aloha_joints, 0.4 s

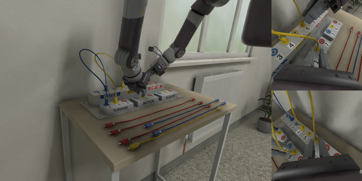R joints -2 76 13 64 102 33 38, 628 -52 87, 45 55 -70, 76 -65 -2, 18. L joints -2 73 18 78 107 41 13, 530 35 63, 31 -64 -70, -91 -42 -2, 18. Torso joints 897. Base. Camera 10 507 284, 73 -62 -30, -63 -78 6
[-0.029, 1.266, 0.319, 1.360, 1.864, 0.714, 0.235, 0.20, -0.031, 1.335, 0.228, 1.124, 1.788, 0.578, 0.665, 0.20, 0.897, 0.000, 0.000, 0.000]

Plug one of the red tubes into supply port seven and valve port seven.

[0.061, 0.956, 0.391, 1.638, 1.850, 0.623, 0.157, 0.20, 0.013, 1.029, 0.337, 1.390, 1.820, 0.499, 0.526, 0.20, 0.897, 0.000, 0.000, 0.000]
